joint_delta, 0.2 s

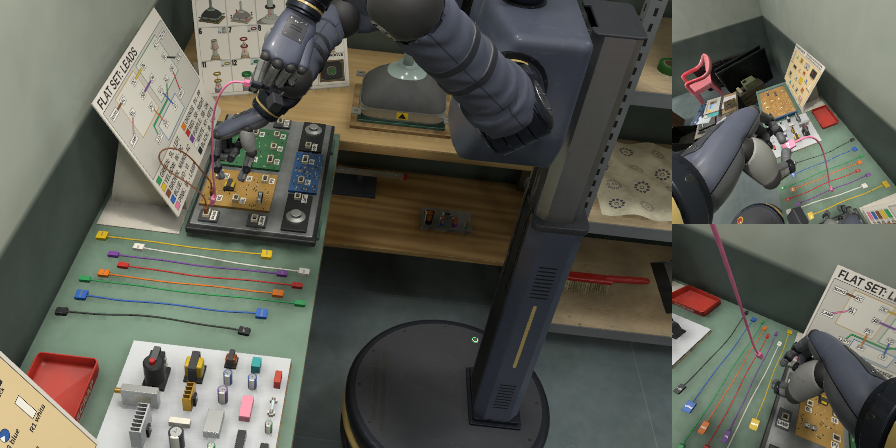R joints 67 17 -83 100 33 -72 93, 542 80 967, 1 34 -94, 100 -2 0, 13, tips 14 27 124, 15 66 126, 6 44 74, -10 41 66, -22 39 60. L joints 141 28 -120 116 -82 102 -11, 479 192 1235, 42 0 -91, -1 -100 0, 2, tips 19 -34 107, 19 -56 108, 6 -45 63, -10 -43 56, -22 -42 51. Torso joints 755. Base. Camera 308 1279 1899, 1 -76 -65, -99 -8 7

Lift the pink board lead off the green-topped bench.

R500500500500500500500499t500500500i500500500m500500500r500500500l500500500 L500500500500500500500498t500493497i501505497m500500500r500501500l501501501 B500500500
